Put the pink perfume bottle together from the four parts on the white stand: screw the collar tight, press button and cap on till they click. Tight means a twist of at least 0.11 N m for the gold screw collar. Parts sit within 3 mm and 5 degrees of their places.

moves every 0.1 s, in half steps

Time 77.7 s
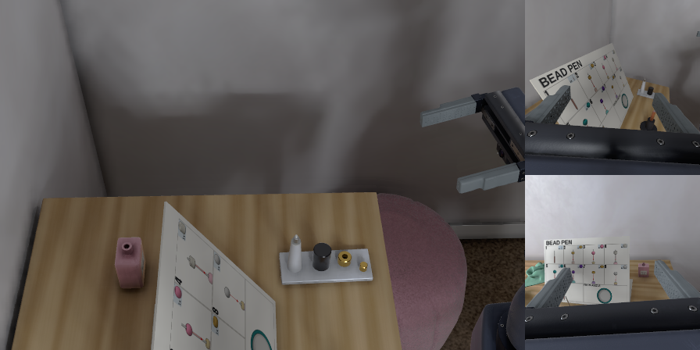C550 R553681407403512477477503597110e620615372 L507694296464513593593500536110e566626236

R493502499500500500460 L496504502
R483506511503500501460
R472518516501498497460
R457536522503492489500
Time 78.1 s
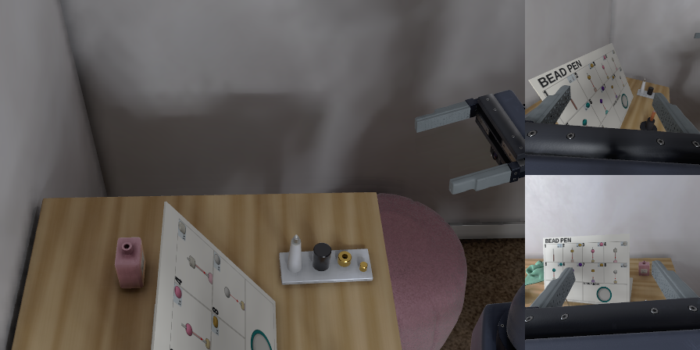C550 R550684408404514476476504597096e619615376 L507694297464513593593500536110e565626236

R445554528508484480463
R440564531510478472500
R434572534514474466500
R434576534517472464500
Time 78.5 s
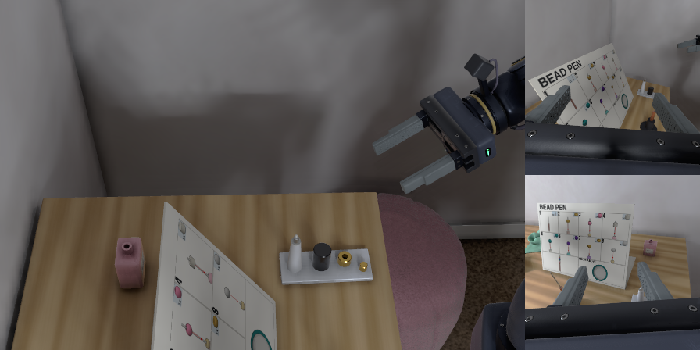C550 R538698414415537461460503591066e604612396 L507694297464513593593500536110e565626236

R439578534520472465500
R440580533523472466500
R441580530523472466500
R442582528524472467500
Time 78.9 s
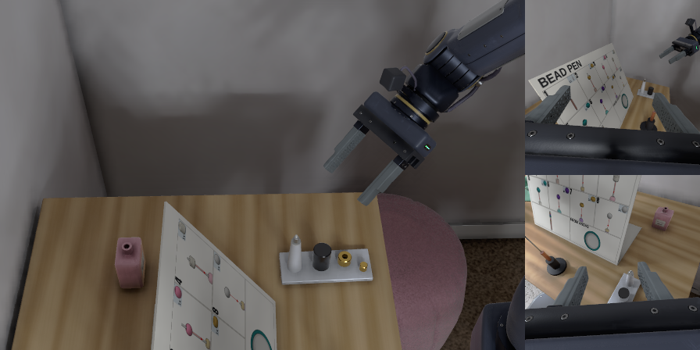C550 R525715420438563453440501580066e577614407 L507694297464513592593500536110e565626236

R445580524524476472500
R454572515519482479500
R464558505512492489500
R478540500505498497500
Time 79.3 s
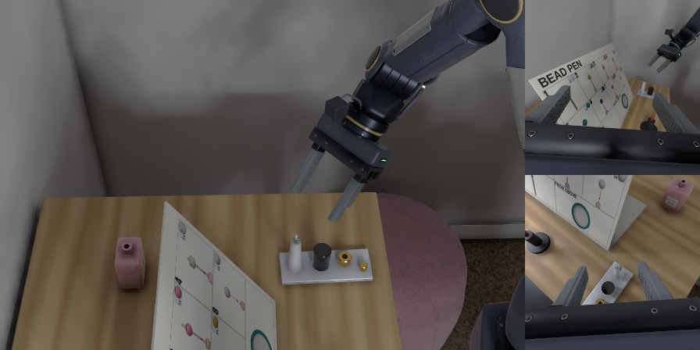C550 R516729422452575455432500573066e558621409 L507694297464513593593500536110e566626236

R488524499502500499500
R493512499
hold
hold
R498502501
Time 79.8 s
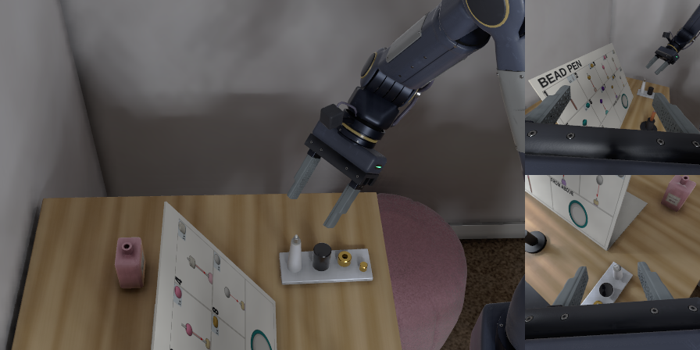C550 R515731421452575455432500573066e554622410 L507694297464513593593500536110e566626236

hold
hold
R496504502
hold
R496504502
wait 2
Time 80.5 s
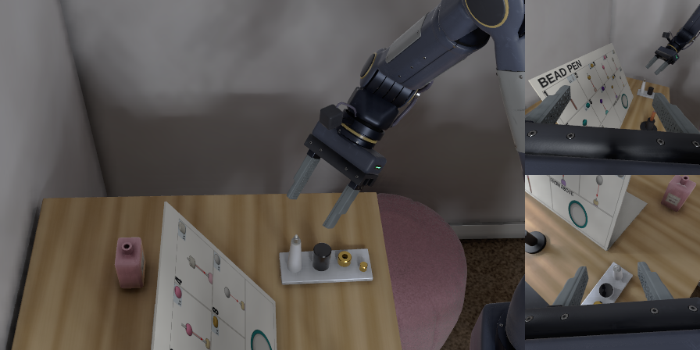C550 R515731421452575455432500573066e554622410 L507694297464513593593500536110e566626236

R492520506502500499460
R485538506502500499460
R478554496499500498460
R474558484500498500465
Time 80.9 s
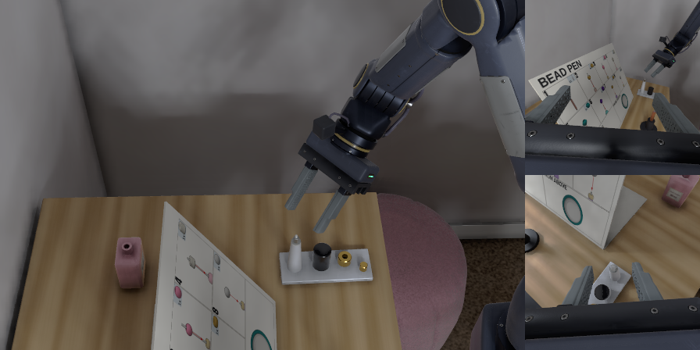C550 R512738421452575455432500573043e548627412 L507694297464513593593500536110e566626236

R479548486
R486534489
R491518496
hold
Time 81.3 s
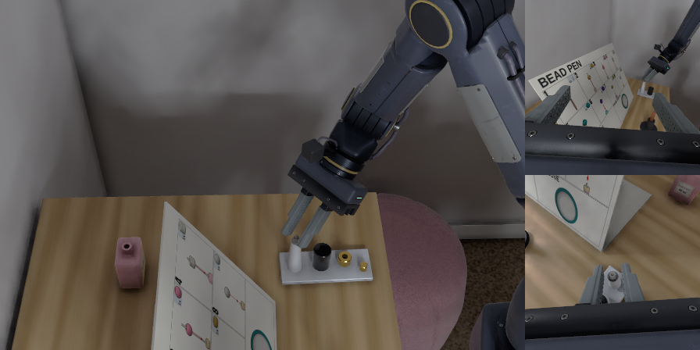C550 R509745418452575455431500573023e542632414 L507694297464513593593500536110e566626236

hold
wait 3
R498504501499500498483
hold
hold
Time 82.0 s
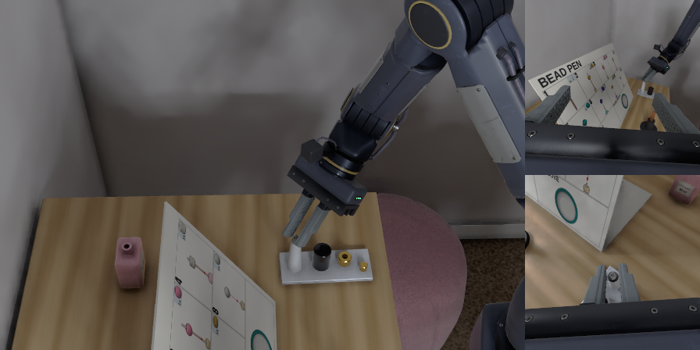C550 R509745418452575455431500573009e542632414 L507694297464513593593500536110e566626236

hold
hold
hold
R496492502
R496474502
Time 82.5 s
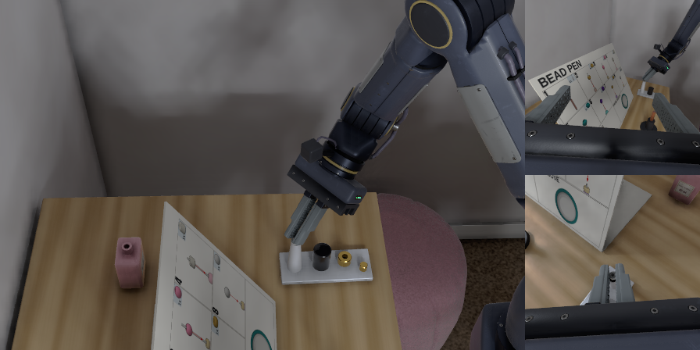C550 R509745418452575455431500573008e542631413 L507694297464513593593500536110e566626236

R498450501
R498426501
R494418501
R485424501
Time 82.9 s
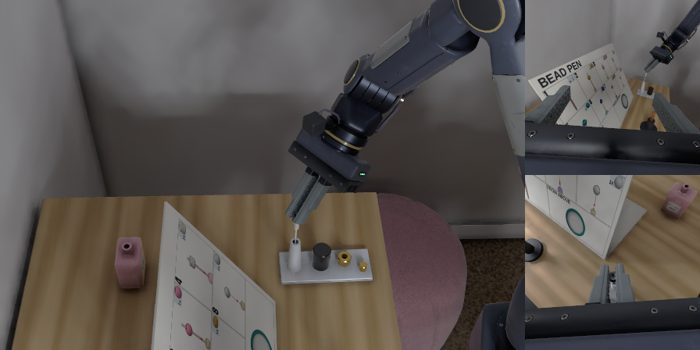C550 R509729418452575455431500573008e554622408 L507694297464513593593500536110e566626236

R461438502500502500500
R428460501
R404476502502502499500e507492487
R393488501502504499500e488500486
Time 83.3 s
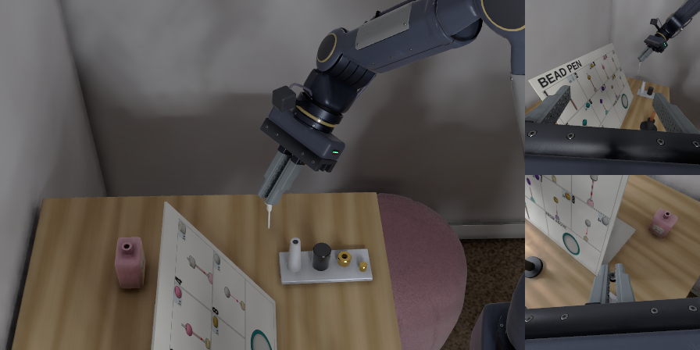C550 R495718418452576456432500574008e554620405 L507694297464513593593500536110e565626236

R390496501500504500500
R393502501500504500500
R404504502501504502500
R420504503
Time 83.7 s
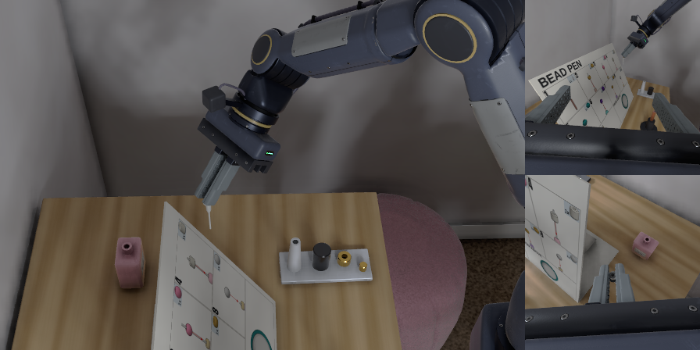C550 R474718417451576457434501575008e540627402 L507694297464513593593500536110e566626236

R441504503
R464506505
R479506504
R488504502
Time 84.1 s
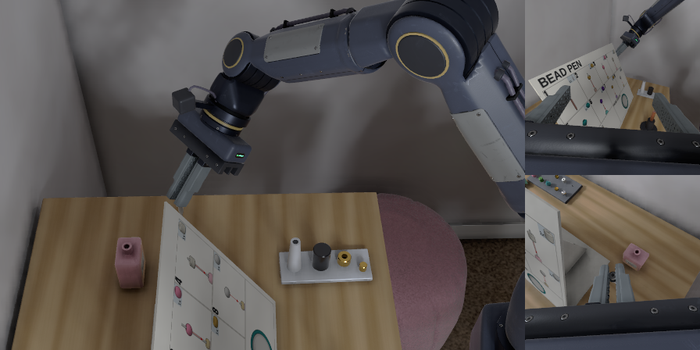C550 R465719417451576457434500576008e535631401 L507694297464513593593500536110e566626236

hold
R495502503
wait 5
R495502503
hold
hold
hold
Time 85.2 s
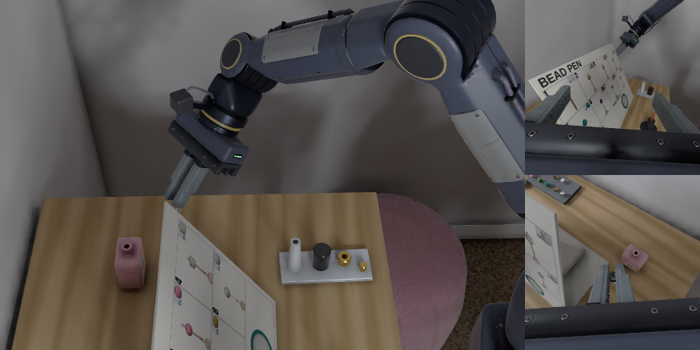C550 R464719417450575457435500576008e535631401 L507694297464513593593500536110e566626236

R476502501
R454504501
R432508499
R421510500
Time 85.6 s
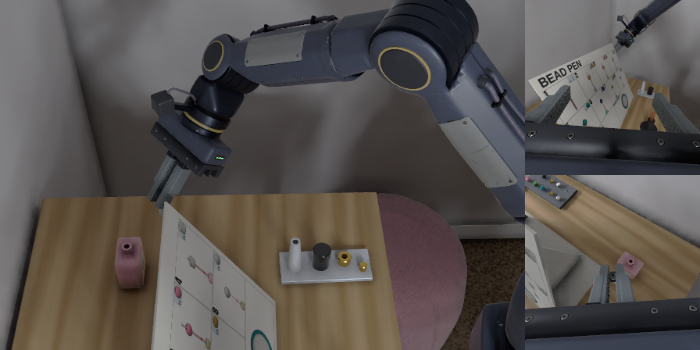C550 R456719417451576457434500576008e530636401 L507694297464513593593500536110e566626236

R420516501
R431520502
R456514502
hold
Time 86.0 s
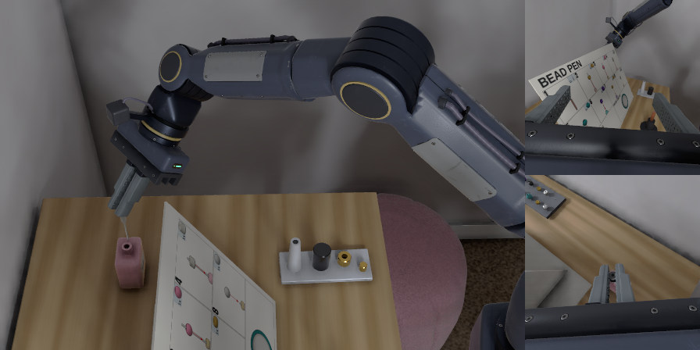C550 R444722416451576457434500575008e521645401 L507694297464513593593500536110e566626236

hold
R495500503
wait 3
R493502504
hold
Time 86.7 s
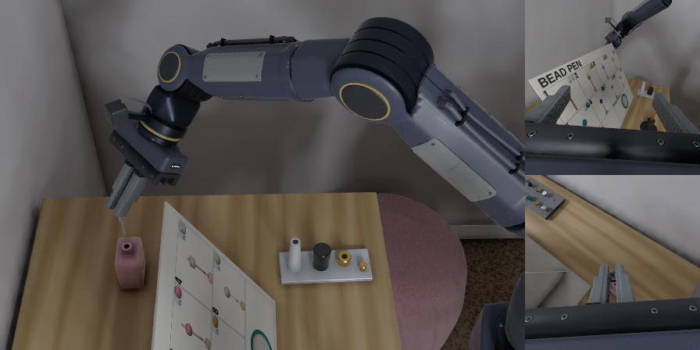C550 R443722416450576457435500576008e521645401 L507694297464513593593500536110e566626236

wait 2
R495504503
R493508504
R493512504
R493514504
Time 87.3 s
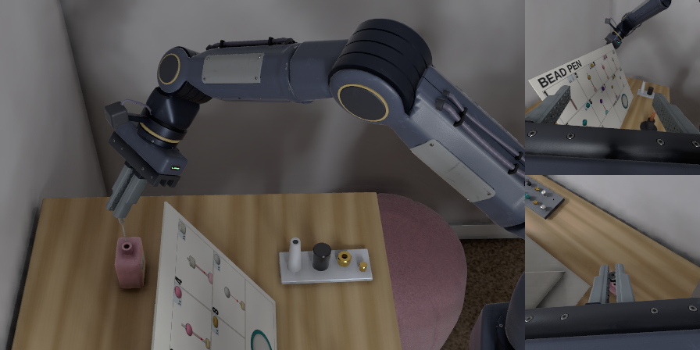C550 R443724416450576457435500576008e521646401 L507694297464513593593500536110e566626236

R492514502
R492514502
R493512504
R493512504
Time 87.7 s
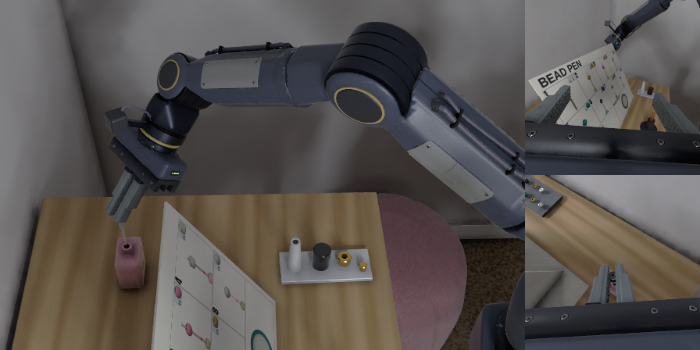C550 R442726416450576457435500576008e520647401 L507694297464513593593500536110e566626236

R495512503
R495514503
R495514503
R495514503
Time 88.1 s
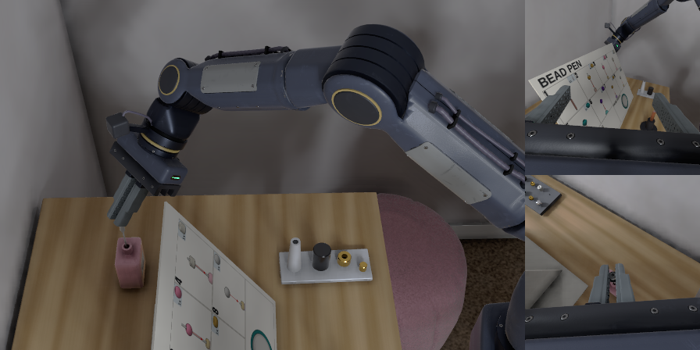C550 R442729416450576457435500576008e520648402 L507694297464513593593500536110e566626236

R495514503
R493514504
R493514504
R494512505
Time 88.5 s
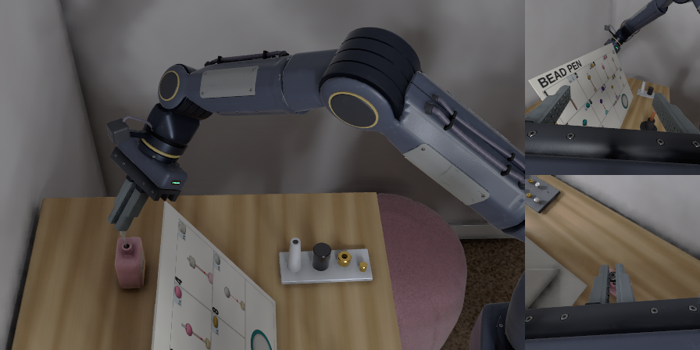C550 R442731416450576457435500576008e519650402 L507694297464513593593500536110e566626236

R496512505
R495512503
R495514503e523464497
R495514503e524464499
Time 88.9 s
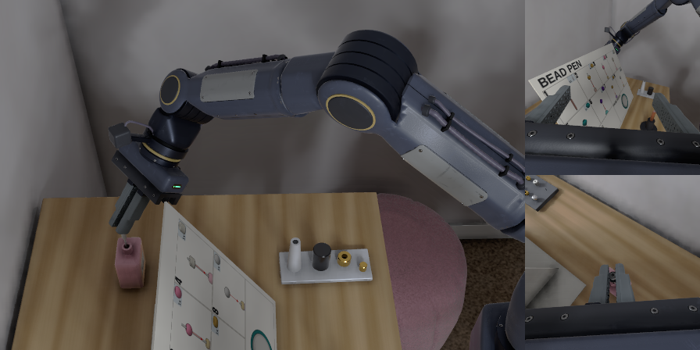C550 R442733416450575457435500576008e518651402 L507694297464513593593500536110e566626236

R495514503
R493514504
R493514504
R495514503
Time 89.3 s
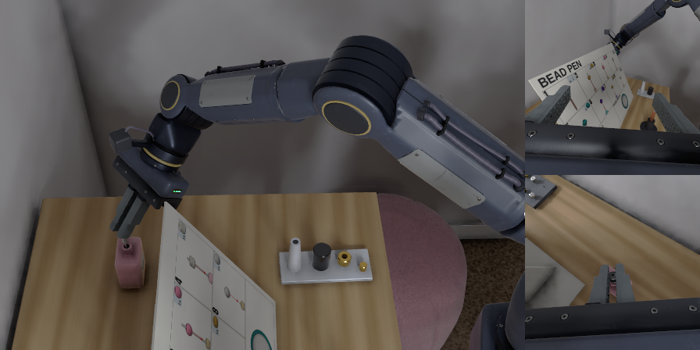C550 R442736416450576457435500576008e517652402 L507694297464513593593500536110e566626236

R495514503
R495512503
R495508503
hold
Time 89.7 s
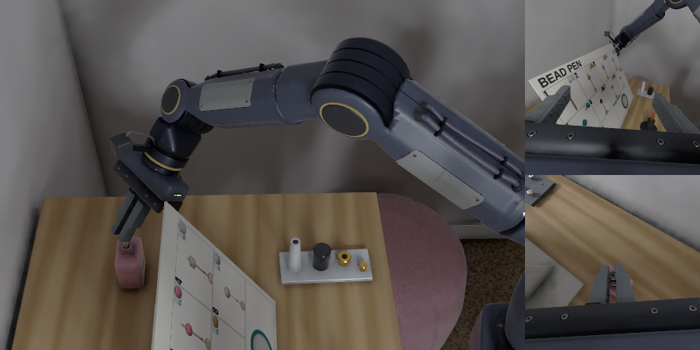C550 R442738416450576457435500576008e517653402 L507694297464513593593500536110e566626236

R493504504
hold
R496504505
R496514505
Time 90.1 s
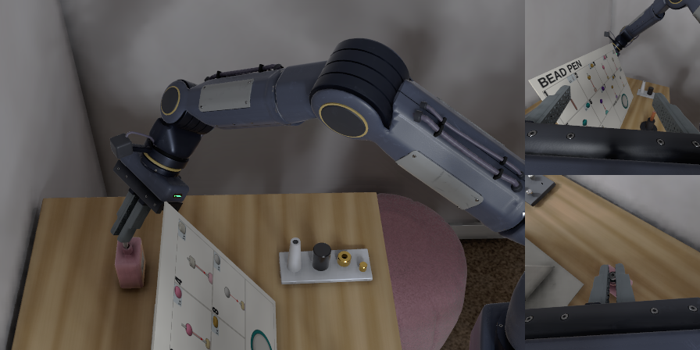C550 R442739416450576457435500576008e517654402 L507694297464513593593500536110e566626236

R495528503
R493530504
R493520504
R495512503
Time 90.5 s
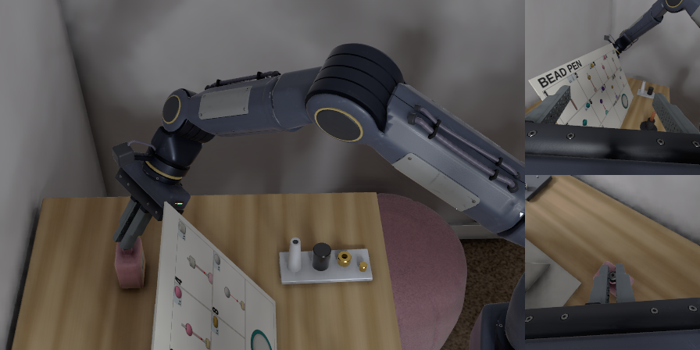C550 R442743416450576457435500576008e516656403 L507694297464513593593500536110e566626236

R495506503
hold
hold
R493504504501500497512
hold
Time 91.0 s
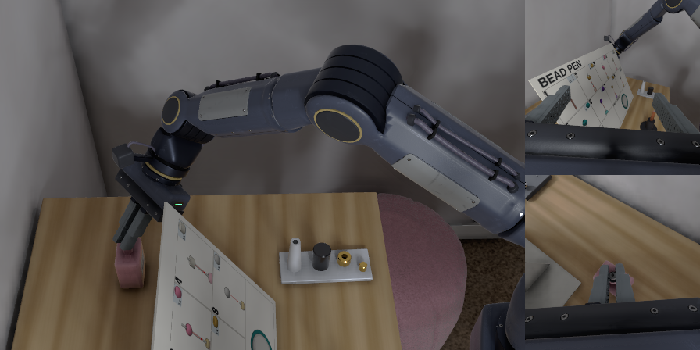C550 R442744416451576457434500576008e515657403 L507694297464513593593500536110e566626236

hold
hold
hold
hold
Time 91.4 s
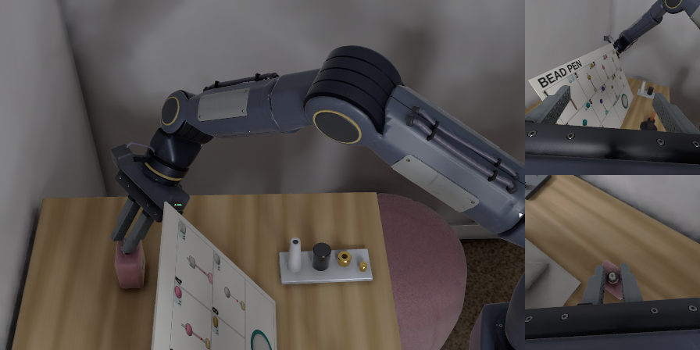C550 R442744416451576457435500576020e515657403 L507694297464513593593500536110e566626236

R498492505
R505476509
R522466511500494500514
R552464509502480499500
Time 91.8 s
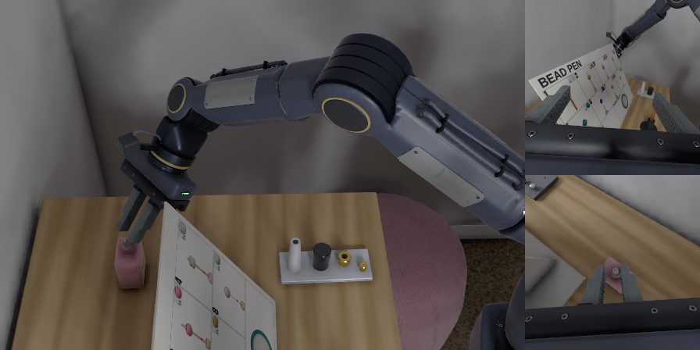C550 R447738417453576456432500573020e518653403 L507694297464513593593500536110e566626236

R576472508508460494500
R588484504519436485500
R588496504533422481500
R581502508542420481500
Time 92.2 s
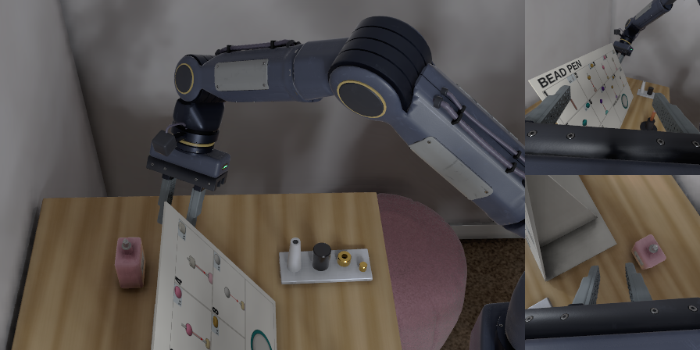C550 R464735418478586453408498540034e521646403 L507694297464513593593500536110e566626236

R577502514551420485500e538428447
R574502516554422492500e551414438
R571502515550422501500
R573504514544416507500
